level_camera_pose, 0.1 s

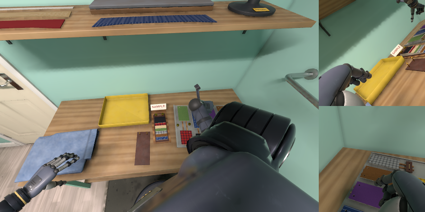R 290 637 506, 0 83 56, 100 0 0, 72, tips 15 -12 123, 15 106 124, 6 43 75, -10 40 66, -22 39 60. L -400 603 107, 23 87 44, -41 50 -77, 96, tips 15 12 123, 21 -106 124, 4 -106 125, -13 -107 122, -28 -104 102. Base. Head -42 52. Camera 795, 0 79 62, 100 0 0
R573659376500583556600500500072t500500500i500500500m500500500r500500500l500500500 L400651277523587544459550423096t500500500i500500500m500500500r500500500l500500500 B500500500 E500500

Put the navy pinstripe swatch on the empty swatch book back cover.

R572661376500583556600500500067t500505501i500496501
